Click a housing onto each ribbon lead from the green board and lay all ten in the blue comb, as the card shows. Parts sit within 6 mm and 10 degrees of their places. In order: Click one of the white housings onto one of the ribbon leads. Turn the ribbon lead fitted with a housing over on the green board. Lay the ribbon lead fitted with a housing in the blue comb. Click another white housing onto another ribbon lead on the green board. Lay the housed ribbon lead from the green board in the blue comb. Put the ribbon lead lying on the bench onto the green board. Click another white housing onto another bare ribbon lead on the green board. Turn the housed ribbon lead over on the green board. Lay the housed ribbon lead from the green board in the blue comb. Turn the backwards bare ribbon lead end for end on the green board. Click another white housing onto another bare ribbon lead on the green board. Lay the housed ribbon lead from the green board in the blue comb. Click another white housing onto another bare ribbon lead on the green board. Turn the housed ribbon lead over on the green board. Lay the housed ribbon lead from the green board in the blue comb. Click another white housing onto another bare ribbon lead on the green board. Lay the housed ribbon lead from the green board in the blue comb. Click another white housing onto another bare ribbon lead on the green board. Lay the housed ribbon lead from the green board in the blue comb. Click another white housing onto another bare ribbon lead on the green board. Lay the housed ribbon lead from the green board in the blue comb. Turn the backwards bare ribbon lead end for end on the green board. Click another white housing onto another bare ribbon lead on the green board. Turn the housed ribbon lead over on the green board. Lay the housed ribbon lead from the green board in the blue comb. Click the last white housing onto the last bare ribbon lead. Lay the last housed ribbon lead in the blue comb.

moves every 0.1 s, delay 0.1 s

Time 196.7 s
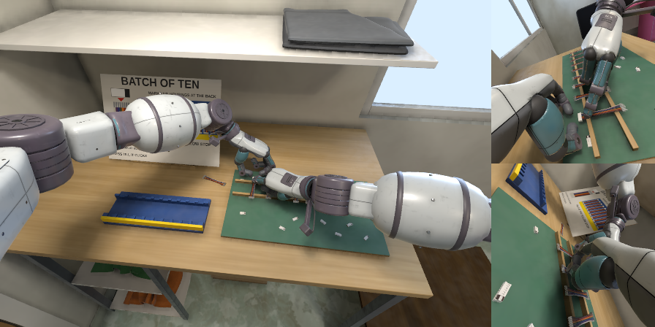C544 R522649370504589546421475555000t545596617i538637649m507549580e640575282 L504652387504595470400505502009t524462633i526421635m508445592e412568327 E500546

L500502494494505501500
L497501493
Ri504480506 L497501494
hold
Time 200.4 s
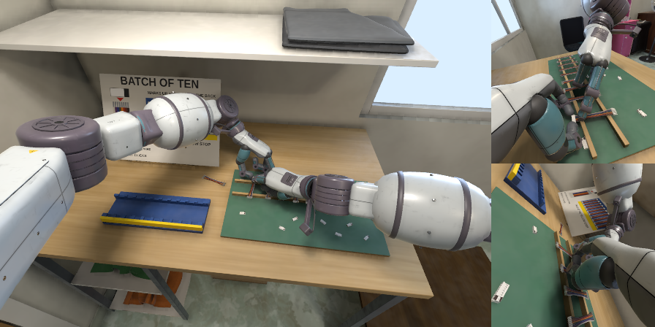C544 R522648370503589546421474556000t545596617i541636649m507549580e640575282 L503652383500591460401504510006t525461632i527424635m509445581e416569328 E500546

Lm500500501
Li500499500m500501506
R501517501i504478506 Lt500500501m500500507
R500515502 Lm500500507
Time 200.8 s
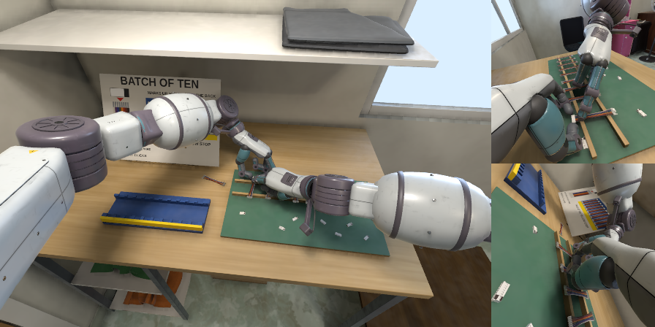C544 R522648370504589546421474556000t545596617i540637650m507549580e640575282 L503652383500591460401504510009t524463632i527422634m509446585e416569328 E500546

R498511504 Lm500500506
R496507505 L500500501
R495503506 L499499500
R494500507i502483503e488488521
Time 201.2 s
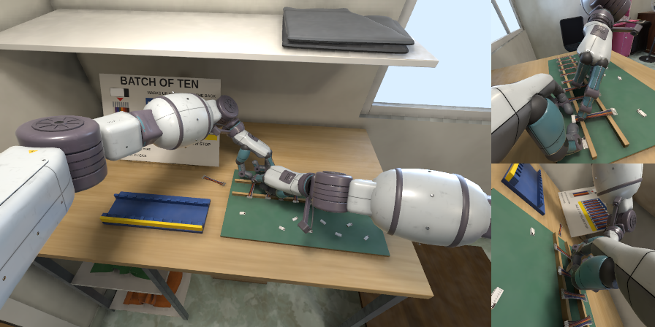C544 R520646371505589545421476556000t545596617i542628653m507549580e638574285 L503652382500591460401504510009t524463633i527421635m509446592e415568328 E500546

R494495507i502490502e489486520 Lm500500501
R497489504i502495501 L501502501
R504483500i502498500
R514478496i497506499
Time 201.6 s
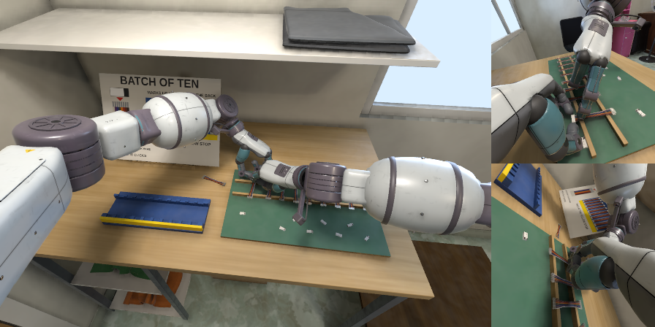C544 R519643372509590543420481557000t545596617i545618655m507549580e637569288 L503652382500591459401504510009t524463633i527421635m509446593e415568327 E500546

R524475491i495512497
R533474487i495514497
R530479488i498512496e523477477
R517489493
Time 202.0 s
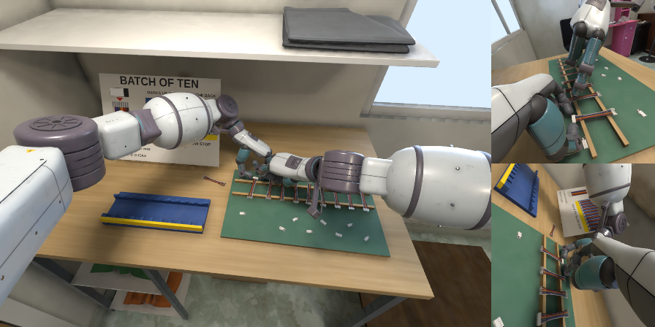C544 R529632369510590543420482557000t545596617i540631652m507549580e646560280 L503652382500591459401504510009t524463633i527421635m509446593e415568327 E500546

hold
hold
hold
hold
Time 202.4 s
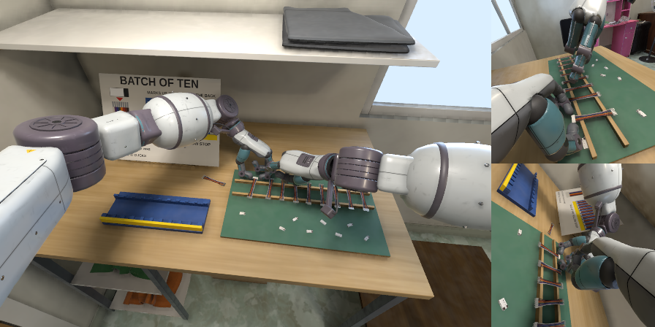C544 R532630367510590542420483557000t545596617i540636649m507549580e647559279 L503652382500591459401504510009t524463633i527421635m509446593e415568327 E500546

hold
R501501499 L501499498
L501499497
L500499498
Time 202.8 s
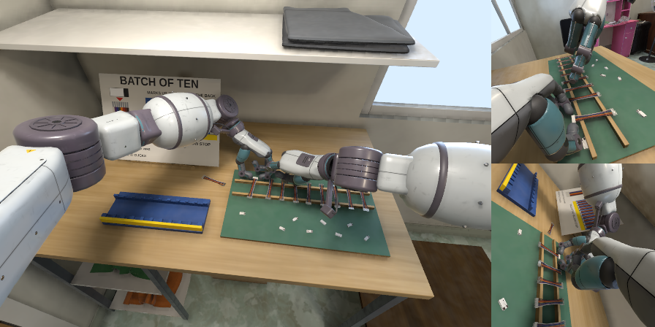C544 R532630367510590542420483557000t545596617i540636649m507549580e647559279 L504651382500591459401504510009t524463633i527421635m509446593e414568327 E500546

R500501500
hold
hold
R511494495 L501501500502503499500
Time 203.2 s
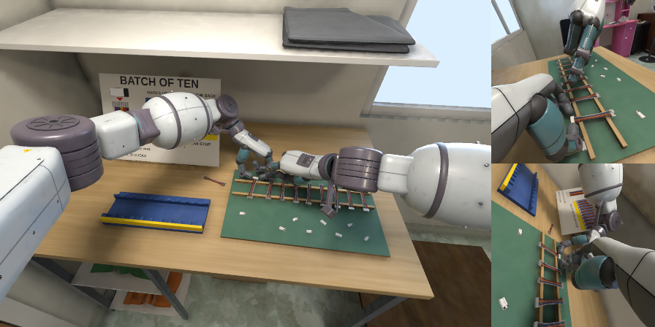C544 R532630367510590542420483557000t545596617i540636649m507549580e647559279 L504651381500591459401504510009t524463633i527421635m509446593e414568327 E500546

R520487491 L502501500503505499500
R518488492 L502500499504506499500
L502500498504506499500
L500501500503504499500
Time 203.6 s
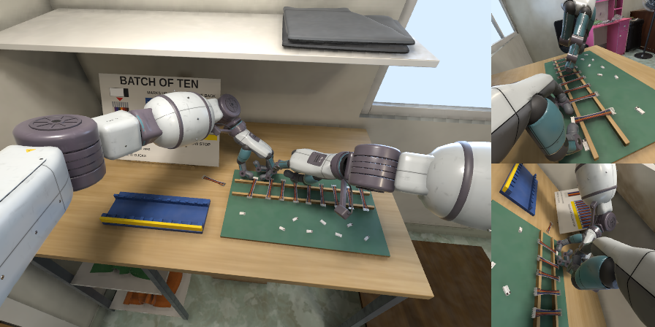C544 R537627365510590542420482557000t545596617i540636649m507549580e651556274 L504651382498593464402505518009t524463633i527421635m509446593e415568328 E500546

L499502501
hold
hold
L501499499500500501500t500499500i500501500
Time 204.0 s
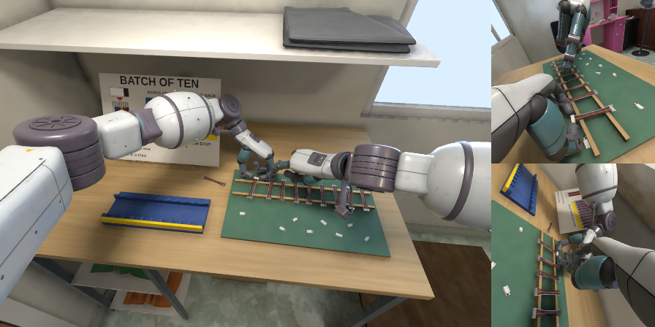C544 R537627365510590542420483557000t545596617i540636649m507549580e651556273 L504652381498594465402505519009t524463633i527421635m509446593e415568327 E500546

L501499499t500495500i500504500
hold
Li500504500
Lt500501500i500501500
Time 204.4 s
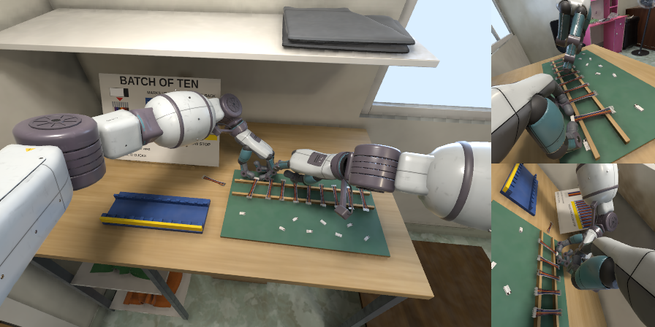C544 R537627365510590542420483557000t545596617i540636649m507549580e651556273 L504651381497594465402505519002t524458633i527425635m509446593e415568327 E500546

Lt500500499i500501500m500500499
Lt500497499i501503499m500500497
Lt500496498i501505498m500501496
Lt500495498i501505498m500500496
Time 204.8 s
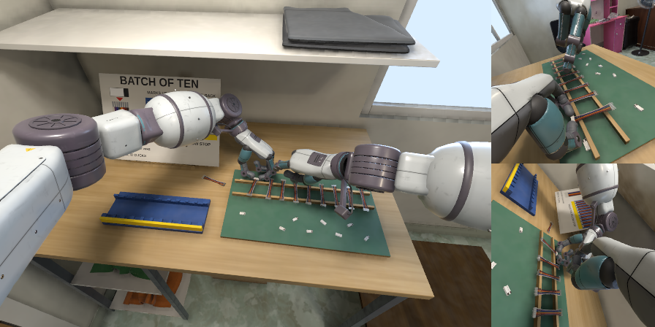C544 R537627365510590542420483557000t545596617i540636649m507549580e651556273 L504651381497594465402505519002t524458633i527426635m509446590e415568327 E500546

Lm500500496
Lm500500496
Lm500500496
Lm500500496
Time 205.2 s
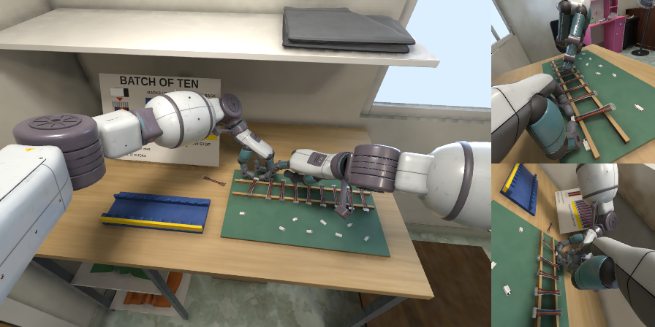C544 R537627365510590542420483557000t545596617i540636649m507549580e651556273 L504651381497594465402505519002t524458633i527426635m509446585e415568327 E500546

hold
Lt501495498m500500496
hold
hold
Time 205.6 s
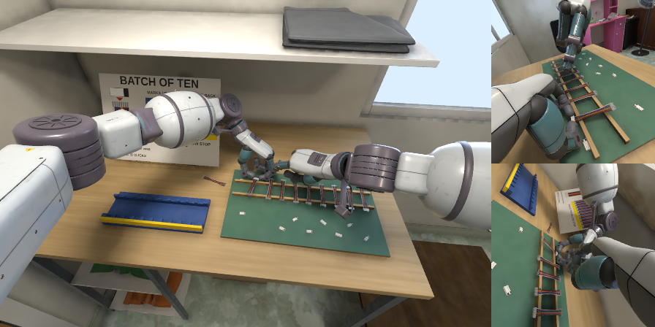C544 R537627365510590542420483557000t545596617i540636649m507549580e651556273 L504651381497594465402505519002t524458633i527426635m509446581e415568327 E500546

L500496500m500499498
L500491500e498492501
L499484500e495488502
L499479500e494487502
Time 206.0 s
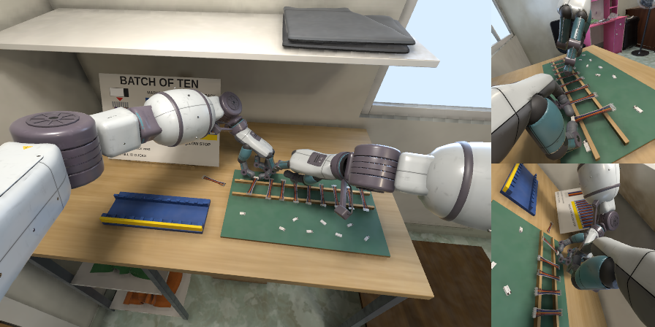C544 R537627365510590542420483557000t545596617i540636649m507549580e651556273 L504648381497594466402505520002t524458633i527426635m509445579e414565328 E500546

L500476499e493487502
L501475500
L500484500
hold
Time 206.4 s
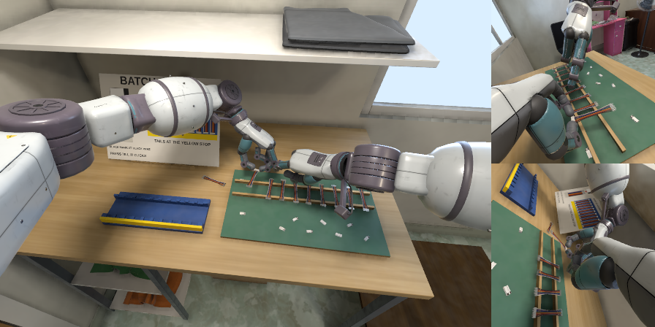C544 R537627365510590542420483557000t545596617i540636649m507549580e651556274 L504639381497594466402504519002t524458633i527426635m509445579e411561328 E500546

hold
hold
Rt500498503i499500501
Rt498481519i494499502m500501502
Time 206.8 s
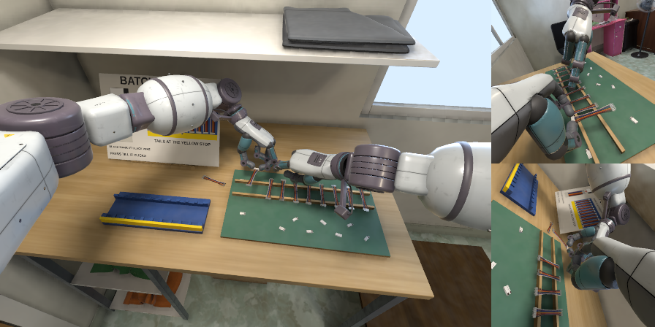C544 R537627365510590542420483557000t545596618i540636650m507549580e651556273 L504639381498594465402505519002t524458633i527426635m509445579e412561328 E500546

Rt491443537i489496503m501502506
Rt482411533i488494503m501504510
Rt484420517i488494502m501502508
Rt485443499m500502506
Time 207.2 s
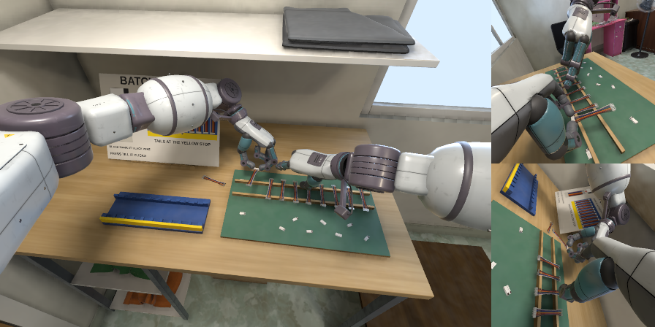C544 R537627365510590542420483557057t530514657i526631653m508553589e651556273 L504639381498594465402505519002t524458633i527426635m509445579e412561328 E500546

Rt492472494m500502504
Rt495487496
Ri499502499
Rt499505501i499498500
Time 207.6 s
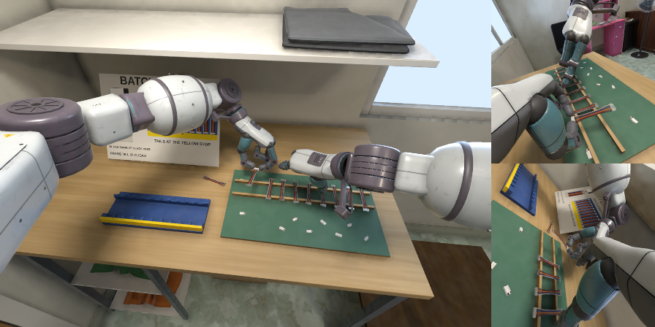C544 R537627365510590542420483557084t522487652i522627654m508555593e651556273 L504639381498594465402505519002t524458633i527426635m509445579e412561328 E500546

Rt500510501i499495501 L499499497500499497500
Rt500512501i500494500 L498496494500498493500
Rt500511500i500494499 L494493488499497486500
Rt500510500i500493499 L492490483498495480500e459521480
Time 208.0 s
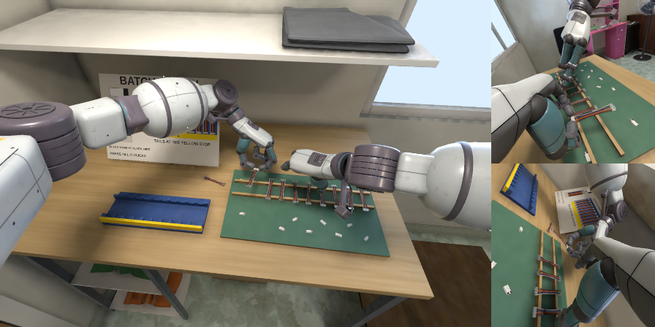C544 R537627365510590542420483557066t522500653i522617655m508555593e651556273 L504637379507593465403514517002t524458633i527426635m509445579e405563325 E500546

Rt500511500i500492499 L490490479498494476500e453528473
Rt500511500i500491500 L491489479498493474500
Rt500511500i500490500 L492489478498493474500e461546462
Rt500511500i500489500 L492489478497493474500e469556457
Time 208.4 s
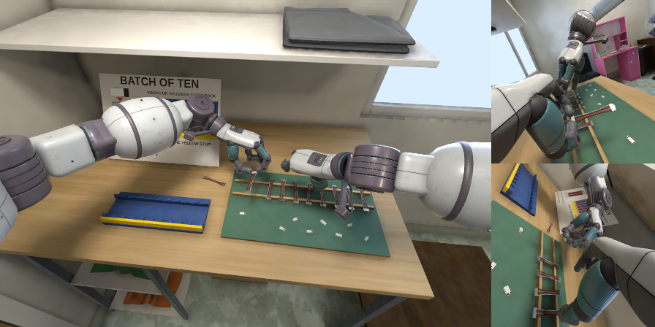C544 R537627365510590542420483557047t521513653i522606655m508555593e651556273 L502632371541585466411546508002t524458633i527426635m509445579e387577313 E500546

Rt500511500i500489500 L492490478497493474500e478561454
Rt500509500i500489500 L492493479497494475500e487561454
R497498498500499503500t500508500i501489500 L494494484498495480500e495548463
R493495494501497506500m500500499 L496497489499497486500e499533474
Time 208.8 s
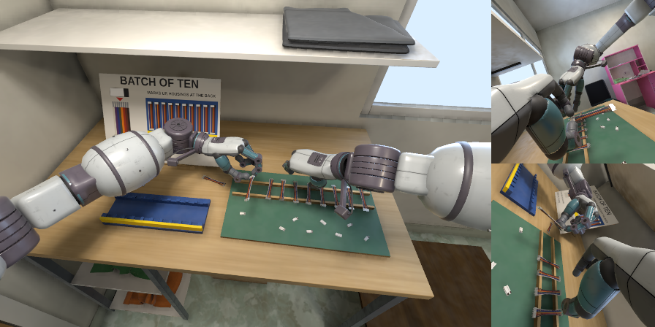C544 R537627364509590542420482556028t521525653i522592655m508555593e651556273 L500628363568566469430571500002t524458633i527426635m509445579e380598296 E500546

R488489488501494512500t500497500i499500500m500499500 L499497495499498493500e501517486
R482485482501491517500t500499500i500499500m500499500 Le502508495
R476482480502489521500t500501500i500498500m500500501
R473483479502488523500t501515497i502485497m500500497
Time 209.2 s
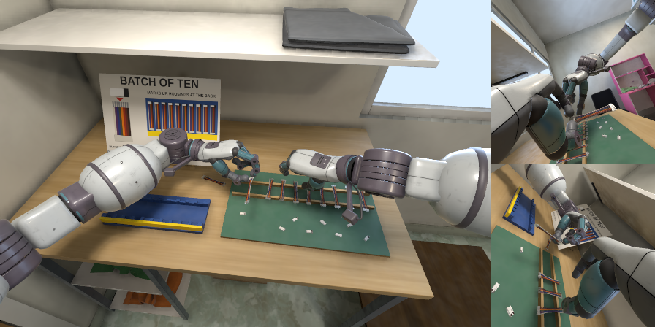C544 R529621358485589544419463547026t521525653i522589655m509554593e654556267 L500627362572562470434575498002t524458633i527426635m509445579e380603293 E500546

R471486479502488524500t500501500i500499500m500501500
R470487480502488524500t500499501 L500501500500500499500
R469493481502488523500 L500501500
R470497484502489522500
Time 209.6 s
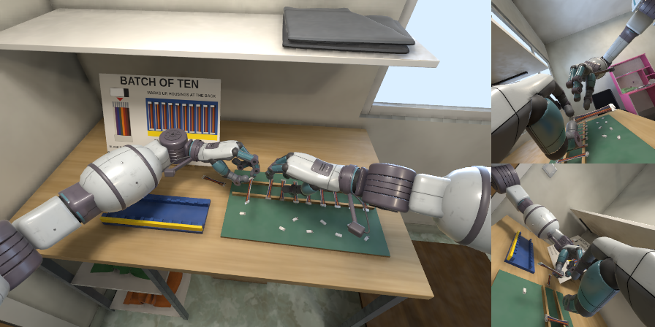C544 R515615350451577541429438532023t521528653i522587655m509555593e654565262 L500627361573561470435576498002t524458633i527426635m509445579e380603292 E500546

R476503490501492517500
R484506496501494512500
R492505499
hold
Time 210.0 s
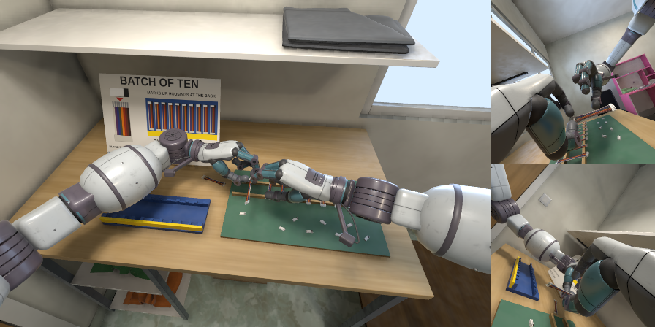C544 R507616347435567537438426525023t522528654i522588655m509555593e651575262 L500627361573561470435576498002t524458633i527426635m509445579e380603292 E500546

R500501500500500501500
R500500500
hold
hold
